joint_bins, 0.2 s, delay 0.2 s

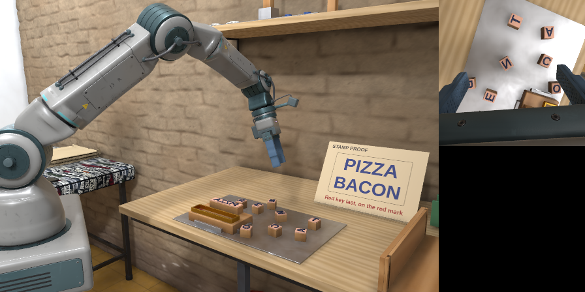R joints 8 48 34 77 -50 67 -103, 691 55 179, 15 -32 -94, -64 -76 15, 110. Torso joints 549. Base. Camera 143 -803 433, 39 90 -20, 92 -40 -2

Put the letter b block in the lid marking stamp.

126 142 133 114 138 129 124 255 128 128 128 128
